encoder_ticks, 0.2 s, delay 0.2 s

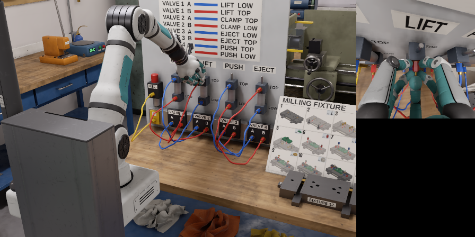R joints -11 29 86 148 -32 -7, 794 71 285, 62 -16 -76, -63 -68 -37, 22, tips 0 -24 147, 23 -7 146, 4 12 145, 12 -17 93, -12 0 146. Torso joints 716. Base. Camera -719 -664 799, 81 45 -38, 47 -88 -3
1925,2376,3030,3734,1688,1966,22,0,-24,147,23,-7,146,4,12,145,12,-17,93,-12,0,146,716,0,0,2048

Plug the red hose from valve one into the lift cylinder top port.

1924,2362,3057,3716,1704,1986,7,0,-25,147,23,-7,146,-3,3,139,12,-17,94,-1,4,139,716,0,0,2048
